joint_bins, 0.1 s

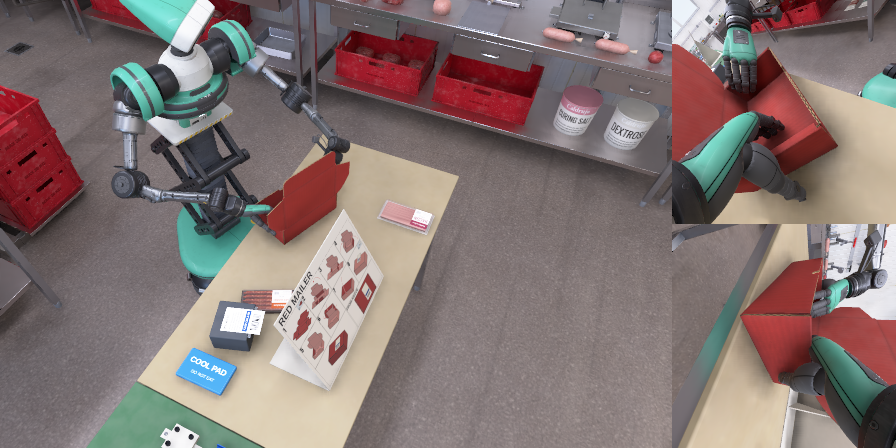R joints 31 36 -33 96 59 -44 -77, 588 -133 833, 70 -3 -71, 6 100 2, 5, tips 13 50 123, 21 70 124, 4 71 124, -12 71 121, -27 76 109. L joints 57 20 -39 61 76 -84 -72, 563 107 818, 0 1 -100, 3 100 1, 95, tips 15 8 124, 21 -102 125, 3 -102 125, -12 -102 122, -28 -101 104. Torso joints 248. Base. Camera 1450 -753 2119, -43 48 -77, 73 68 1

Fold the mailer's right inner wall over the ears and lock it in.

128 128 128 128 128 128 128 0 128 128 128 128 128 128 128 128 128 128 128 128 128 128 128 128 128 128 128 128 128 128 212 128 128 128 128 128 128 128 128 128 128 128 128 128 128 128 128 128 128 128
